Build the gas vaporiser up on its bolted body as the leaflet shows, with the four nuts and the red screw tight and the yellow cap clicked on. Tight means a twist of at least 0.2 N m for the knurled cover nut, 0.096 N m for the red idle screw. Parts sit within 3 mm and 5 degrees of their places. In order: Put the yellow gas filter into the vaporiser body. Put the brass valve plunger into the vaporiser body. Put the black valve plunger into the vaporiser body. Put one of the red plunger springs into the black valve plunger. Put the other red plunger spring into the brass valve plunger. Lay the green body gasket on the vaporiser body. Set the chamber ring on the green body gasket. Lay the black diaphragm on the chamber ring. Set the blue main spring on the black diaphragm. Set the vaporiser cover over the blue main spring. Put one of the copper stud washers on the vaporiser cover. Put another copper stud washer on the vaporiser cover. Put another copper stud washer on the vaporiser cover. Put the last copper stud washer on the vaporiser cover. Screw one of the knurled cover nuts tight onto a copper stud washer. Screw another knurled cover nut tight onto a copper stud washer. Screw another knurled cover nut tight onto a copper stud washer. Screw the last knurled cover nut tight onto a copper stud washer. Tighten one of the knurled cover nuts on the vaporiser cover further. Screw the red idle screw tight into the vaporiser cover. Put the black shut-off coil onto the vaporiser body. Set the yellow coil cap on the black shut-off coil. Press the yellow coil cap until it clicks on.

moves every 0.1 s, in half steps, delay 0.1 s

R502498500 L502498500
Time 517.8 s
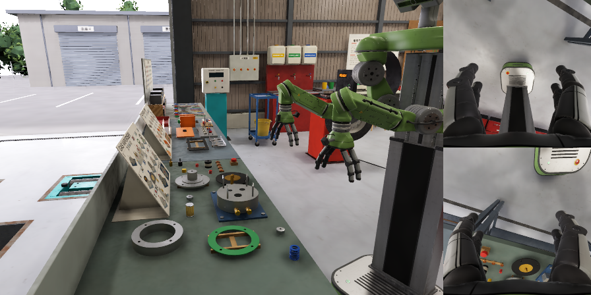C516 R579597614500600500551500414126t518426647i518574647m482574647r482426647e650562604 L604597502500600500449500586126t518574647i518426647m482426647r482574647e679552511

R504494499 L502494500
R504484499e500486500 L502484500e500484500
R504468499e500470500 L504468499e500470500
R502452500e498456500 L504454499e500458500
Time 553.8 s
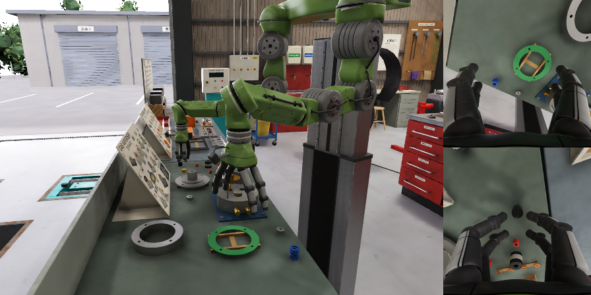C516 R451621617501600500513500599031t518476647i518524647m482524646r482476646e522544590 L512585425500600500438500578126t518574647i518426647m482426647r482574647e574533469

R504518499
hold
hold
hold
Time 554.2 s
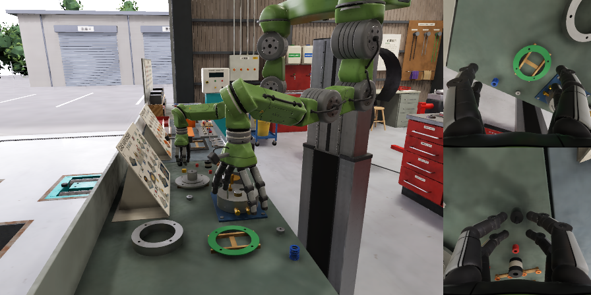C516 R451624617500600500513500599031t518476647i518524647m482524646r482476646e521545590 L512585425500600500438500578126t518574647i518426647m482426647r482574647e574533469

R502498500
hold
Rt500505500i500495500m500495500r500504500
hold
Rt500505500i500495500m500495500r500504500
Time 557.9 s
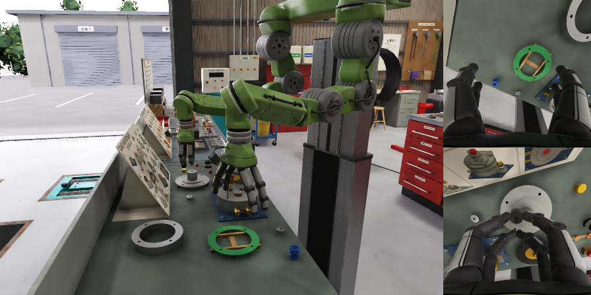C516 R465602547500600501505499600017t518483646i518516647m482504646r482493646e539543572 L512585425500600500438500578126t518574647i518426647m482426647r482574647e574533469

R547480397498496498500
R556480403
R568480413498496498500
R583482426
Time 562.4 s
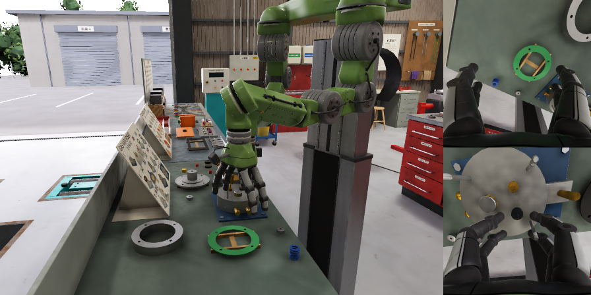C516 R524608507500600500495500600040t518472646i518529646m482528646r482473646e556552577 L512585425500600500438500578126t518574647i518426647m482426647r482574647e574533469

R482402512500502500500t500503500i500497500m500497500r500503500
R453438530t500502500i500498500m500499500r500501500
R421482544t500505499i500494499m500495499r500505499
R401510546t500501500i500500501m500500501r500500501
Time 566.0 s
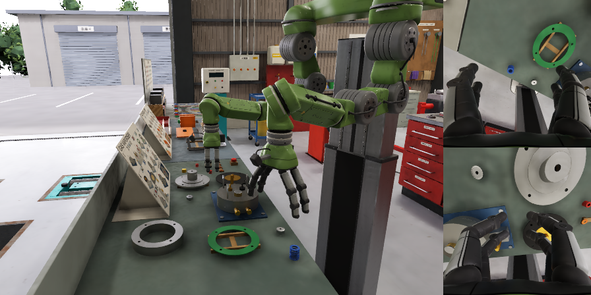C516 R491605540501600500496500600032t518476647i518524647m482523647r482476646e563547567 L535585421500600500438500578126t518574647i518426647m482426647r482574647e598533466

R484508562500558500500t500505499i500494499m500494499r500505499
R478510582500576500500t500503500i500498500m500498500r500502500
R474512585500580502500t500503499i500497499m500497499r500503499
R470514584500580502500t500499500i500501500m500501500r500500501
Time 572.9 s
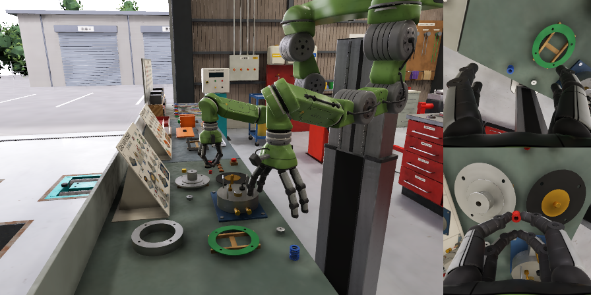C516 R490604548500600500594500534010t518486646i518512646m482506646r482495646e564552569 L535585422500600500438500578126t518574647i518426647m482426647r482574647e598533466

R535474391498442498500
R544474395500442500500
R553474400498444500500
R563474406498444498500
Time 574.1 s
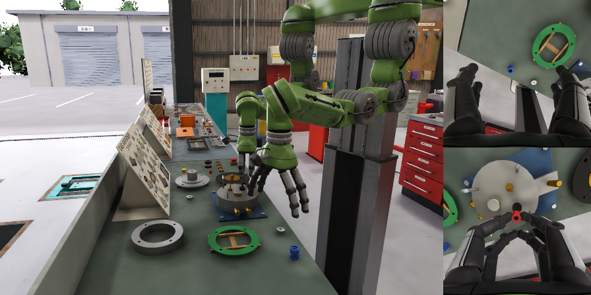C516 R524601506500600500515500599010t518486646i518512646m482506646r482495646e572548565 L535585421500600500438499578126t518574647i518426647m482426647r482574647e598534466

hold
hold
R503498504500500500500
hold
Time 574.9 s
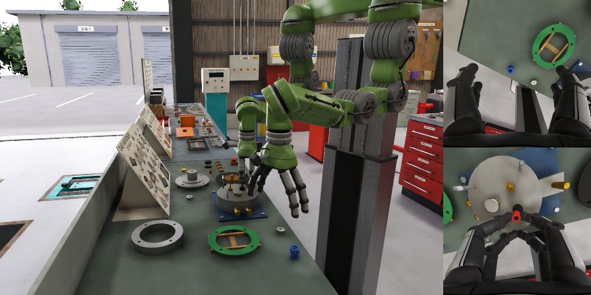C516 R524604506500600500512500599010t518486646i518512646m482506646r482495646e573549565 L535585421500600500438500578126t518574647i518426647m482426647r482574647e598534466

R499500504
hold
hold
hold
R503504504t500508497i500489496m500490495r500511495
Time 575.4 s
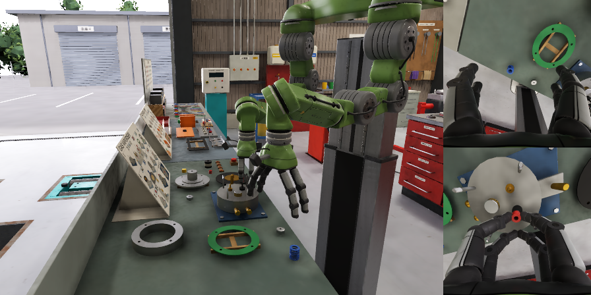C516 R524604506500600500512500599010t518486646i518512646m482506646r482495646e573549565 L535585421500600500438500578126t518574647i518426647m482426647r482574647e598534466

R503506504t500507498i500491497m500491496r500509496
R503508504t500506498i500492497m500492497r500508496
R502506502t500505498i500493497m500493497r500507497
R502508502t500504499i500494498m500495498r500506498
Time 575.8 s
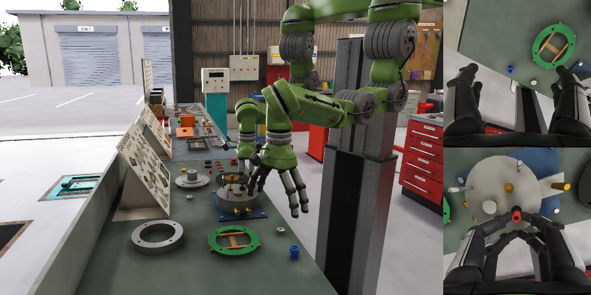C516 R524606507500600500512500599010t518486646i518512646m482507646r482495646e573550566 L535585421500600500438500578126t518574647i518426647m482426647r482574647e598534466

R502510502t500503499i500495498m500496498r500504498
R502518502i500496499r500504498
R502522502t500503499i500497499m500497499r500503499
R500516502t500502499m500498499
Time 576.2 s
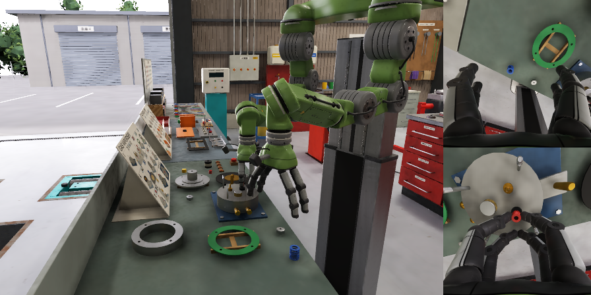C516 R524609507500600500512500599011t518486647i518513647m482507646r482494646e573551566 L535585421500600500438500578126t518574647i518426647m482426647r482574647e598534466

R500506502i500497499r500502499
Ri500498499
Ri500497499m500497499r500503499
Rt500504499i500494498m500495498r500505498
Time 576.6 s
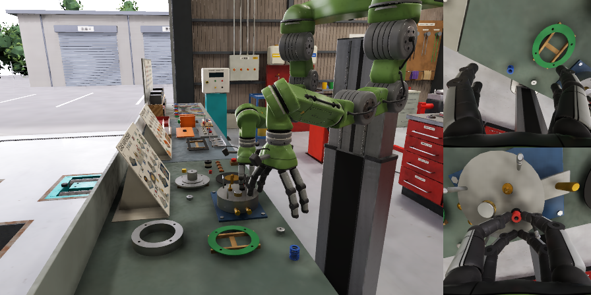C516 R524610507500600500512500599011t518486646i518513646m482507646r482495646e573552566 L535585421500600500438500578126t518574647i518426647m482426647r482574647e598534466

Rt500505498i500493497m500493497r500507497
Rt500502499i500496499m500497499r500503499
Rt500499500i500501500m500501500r500499500
hold
R502500502500498500500t500498500i500502500m500502500r500498500
R500480500500500500500t500497500i500503500m500503500r500497500
R497444496500504500500t500497500i500503500m500503500r500497500
R495410493500512500500t500494500i500507500m500511500r500488500
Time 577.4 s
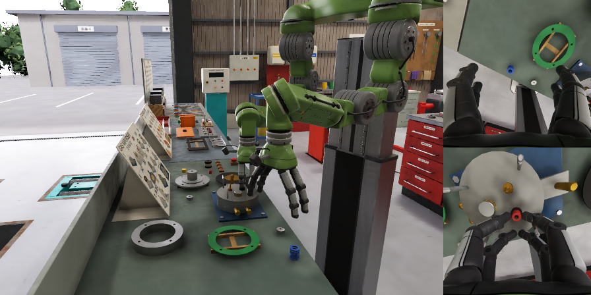C516 R524608506500600500512500599017t518482646i518516647m482510646r482492647e573551566 L535585421500600500438500578126t518574647i518426647m482426647r482574647e598534466

R492394491500522500500t500496500i500505500r500488500
R490386490500528500500t500499500i500503500m500508500
R487384488500532500500
R471402498502532498500
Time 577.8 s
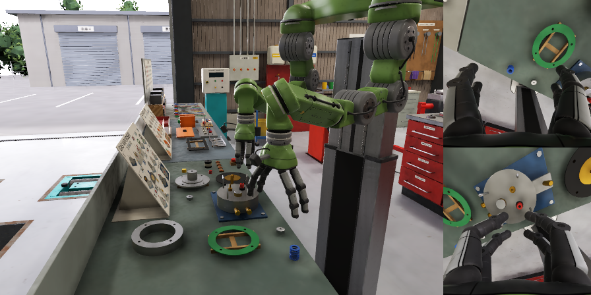C516 R522586504500600499527501596026t518479646i518521647m482520646r482480647e571544563 L535585421500600500438500578126t518574647i518426647m482426647r482574647e598534466

R445430513502534498500e462466473
R427472533502534500500
R418516551500532500500
R421542567500532500500
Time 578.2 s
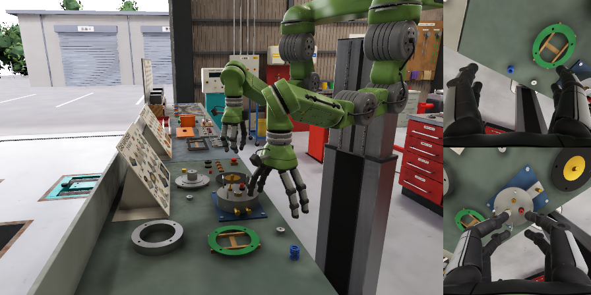C516 R510575508500600500549500587026t518479646i518521647m482521646r482479647e564537558 L535585421500600500438499578126t518574647i518426647m482426647r482574647e598534466

R430550577500532502500e481526516
R438550586500532502500e488520521
R447550590500532502500
R454548595500534502500
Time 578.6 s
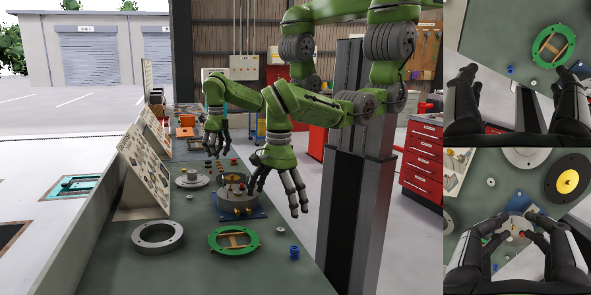C516 R495586524501600499568500573026t518479646i518521647m482521646r482479647e560541561 L535585422500600500438500578126t518574647i518426647m482426647r482574647e598534466

R458548596500532502500
R465548599500532502500
R471548602502532502500
R480550604502532502500
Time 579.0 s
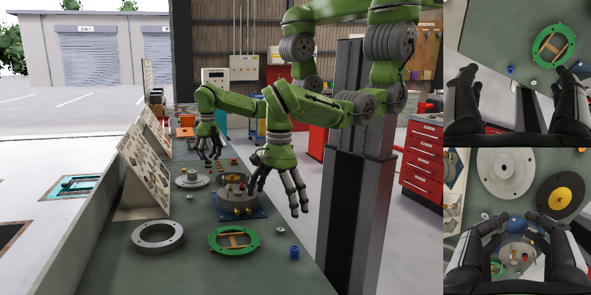C516 R487596543501600499583500556026t518479646i518521647m482521646r482479647e559547566 L535585421500600500438499578126t518574647i518426647m482426647r482574647e598534466

R488552604500532502500
R498552602500532502500
R504552603502534502500
R512554602502532502500
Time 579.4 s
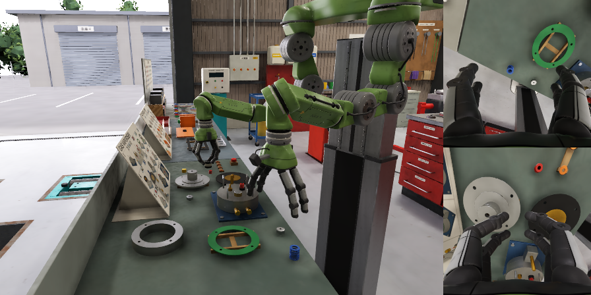C516 R484606565501600499594500535026t518479646i518521647m482521646r482479647e560552571 L535585422500600500438500578126t518574647i518426647m482426647r482574647e598534466

R517556597502532502500
R518556578502526500500
R512550551502520502500
R507536525502512502500
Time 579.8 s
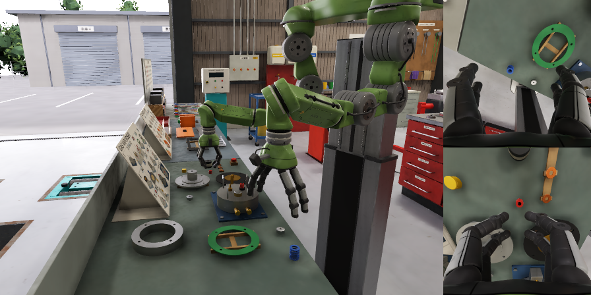C516 R487618583501600499599499515025t518479646i518521647m482521646r482479647e563556575 L535585422500600500438500578126t518574647i518426647m482426647r482574647e598534466

R504518507
hold
hold
hold
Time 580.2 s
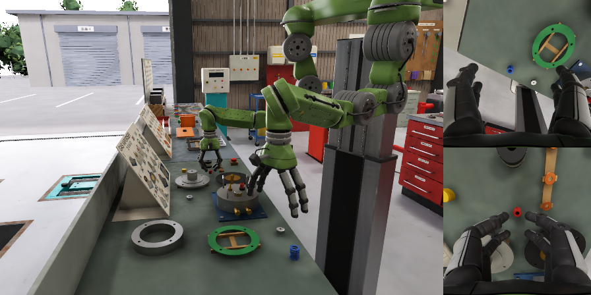C516 R487622584500600500599500511025t518479646i518521647m482521646r482479647e564558575 L535585422500600500438500578126t518574647i518426647m482426647r482574647e598534466

hold
hold
R502498500
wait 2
R504510499
R504524501
R502526502
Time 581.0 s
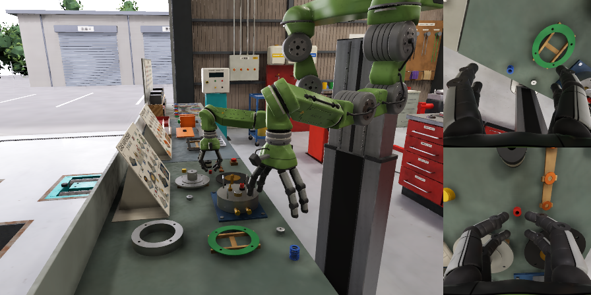C516 R487622584500600500599500512025t518479646i518521647m482521646r482479647e564558575 L535585422500600500438500578126t518574647i518426647m482426647r482574647e598534466

R502520502
R502512502
hold
hold
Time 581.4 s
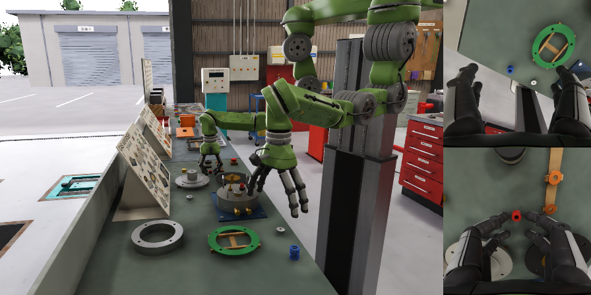C516 R487627584500600500599500512025t518479646i518521647m482521646r482479647e564559575 L535585422500600500438500578126t518574647i518426647m482426647r482574647e598534466

hold
R502498500t500505500i500495500m500496500r500505500
hold
Rt500505500i500495500m500496500r500505500
Rt500505500i500495500m500495500r500505500
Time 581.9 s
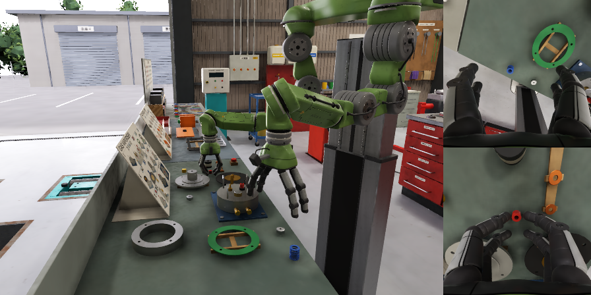C516 R487627584500600500599500512018t518483646i518518647m482518646r482483647e564559575 L535585422500600500438500578126t518574647i518426647m482426647r482574647e598534466

Rt500505500i500495500r500505500
Rt500500501i500499500m500495500r500505500
Rt500499500m500495500r500505500
Rm500495500r500505500
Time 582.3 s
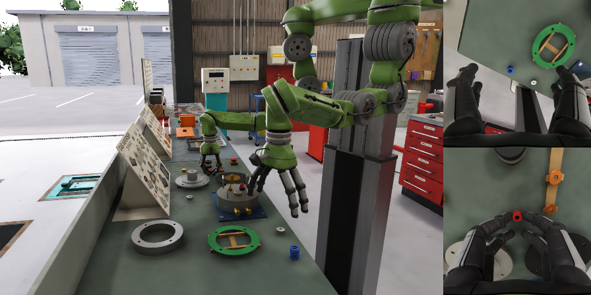C516 R487627584500600500599500512013t518486647i518515647m482513646r482488647e564559575 L535585422500600500438500578126t518574647i518426647m482426647r482574647e598534466

Rm500495500r500505500
Rm500495500r500505500
Rm500495500
Rt500505499i500494498m500496498r500505498
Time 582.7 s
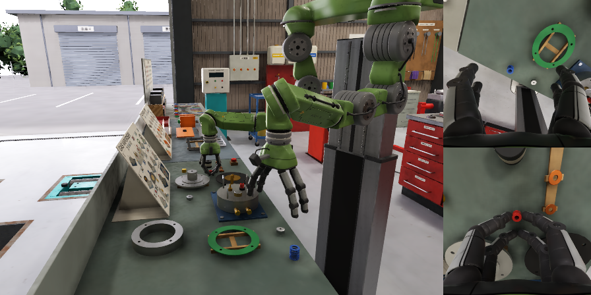C516 R487627584500600500599500512014t518485647i518515647m482508647r482494647e564559575 L535585422500600500438500578126t518574647i518426647m482426647r482574647e598534466

Rt500508497i500489496m500491495r500510495
Rt500510496i500485494m500488493r500513493
R503486495
R504464489498502500500t500510496m500488494r500513493
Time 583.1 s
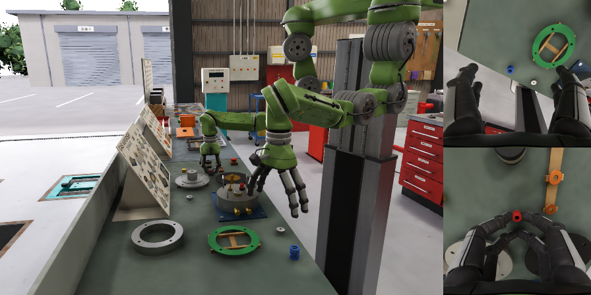C516 R487627584500600500599500512010t518487647i518513646m482506646r482495646e564559575 L535585422500600500438500578126t518574647i518426647m482426647r482574647e598534466

R508450468498512500500
R511452435500528500500
R514458407500540500500
R512460398500544500500
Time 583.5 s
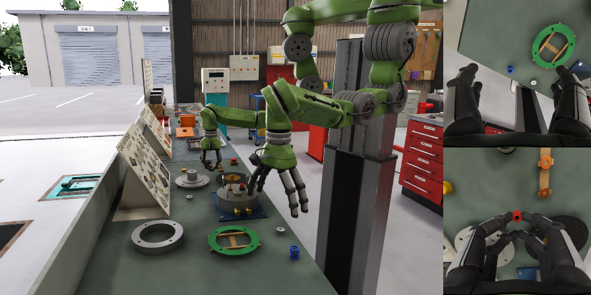C516 R489619577499600500600501502010t518487646i518513646m482506646r482495646e566558574 L535585422500600500438500578126t518574647i518426647m482426647r482574647e598534466

R510460396500544498500
R508462396500544498500
R510462396498546498500
R518464396498546500500
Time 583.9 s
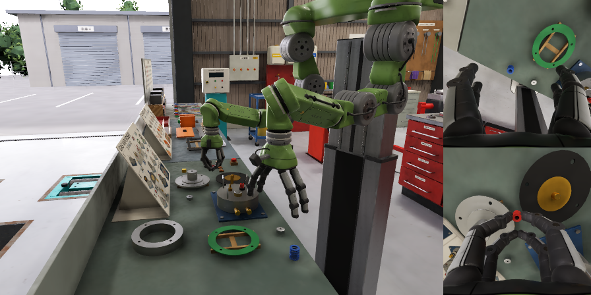C516 R490611556500600501596501471010t518487646i518513646m482506646r482495646e566557571 L535585421500600500438500578126t518574647i518426647m482426647r482574647e597534466

R524462397498544500500
R531462400498544500500
R533460402498546498500
R533460402498546498500
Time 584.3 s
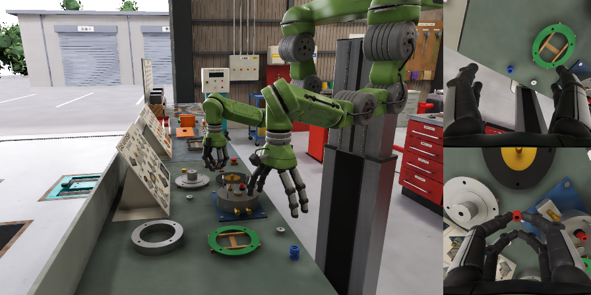C516 R495603535499600501582501442010t518487646i518513646m482506646r482495646e564557566 L535585422500600500438500578126t518574647i518426647m482426647r482574647e598534466

R533460402498544498500
R531462400498544500500
R527480409498544500500
R519512423498542498500
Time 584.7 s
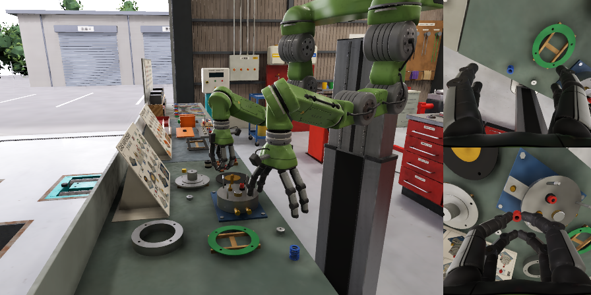C516 R501595515499600501559501419010t518487646i518513646m482506646r482495646e561555559 L535585422500600500438500578126t518574647i518426647m482426647r482574647e598534466

R512538449498536498500
R506548478498524500500
R502540498498514500500
R501520504
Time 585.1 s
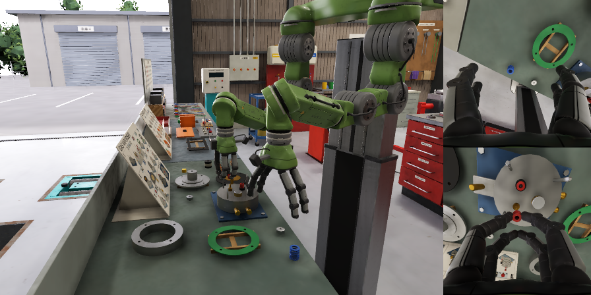C516 R504601503500600501537501407010t518487646i518513646m482506646r482495646e559558554 L535585421500600500438500578126t518574647i518426647m482426647r482574647e598534466

hold
hold
hold
hold
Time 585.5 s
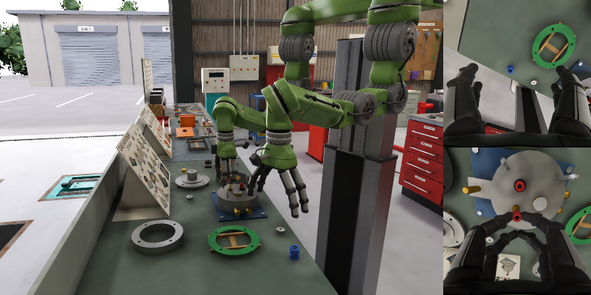C516 R504604503500600500535500406010t518487646i518513646m482506646r482495646e559559554 L535585422500600500438500578126t518574647i518426647m482426647r482574647e598534466

hold
R499500504
hold
hold
R502498502
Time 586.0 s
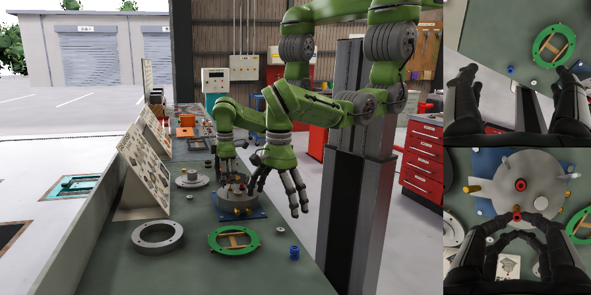C516 R504604503500600500535500406010t518487646i518513646m482506646r482495646e559559555 L535585421500600500438500578126t518574647i518426647m482426647r482574647e598534466

hold
Rt500507497i500489496m500491496r500509496
R503502504t500502499i500496499m500497499r500503499
R505506503t500499500i500501500m500501500r500499500
R505508503r500500499
R504508501t500501500i500499500m500499500r500501500
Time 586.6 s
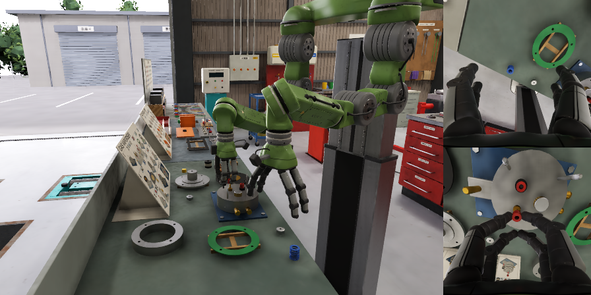C516 R504605503499600500535500406013t518486647i518515647m482508646r482494647e560560555 L535585421500600500438500578126t518574647i518426647m482426647r482574647e598534466

R502508502r500501500
R500512502
R500518502i500498499
R502522502t500502499m500499499
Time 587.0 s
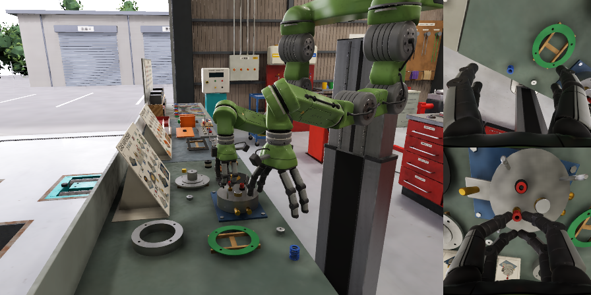C516 R504607503500600500535500406013t518486647i518515647m482508647r482493647e560560555 L535585421500600500438500578126t518574647i518426647m482426647r482574647e598534466

R502514502
Ri500498499
hold
Ri500497499
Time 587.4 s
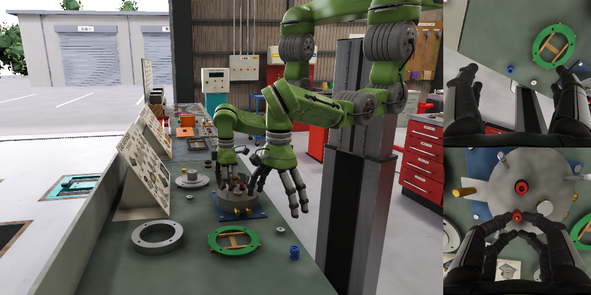C516 R505610503500600500535500406012t518486647i518515647m482508646r482493647e560561555 L535585421500600500438500578126t518574647i518426647m482426647r482574647e598534466

Rt500502499
Lt500505498i500495498m500495498r500505498
Lt500514492i500486493m500486493r500514493
Ri500496499 Lt500522485i500478486m500478486r500522486
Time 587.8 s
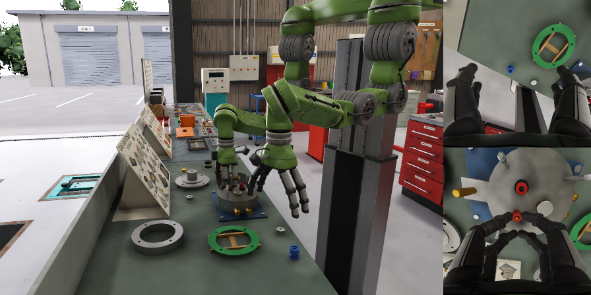C516 R505610503500600500535500406012t518486646i518515647m482508646r482493647e560561555 L535585421500600500438500578126t518577645i518423646m482423646r482577645e598534466

Lt500521484i500478485m500478485r500522485
Lt500514488i500484488m500484488r500516488
Rt500503500 Lt500505495
Lt500501498
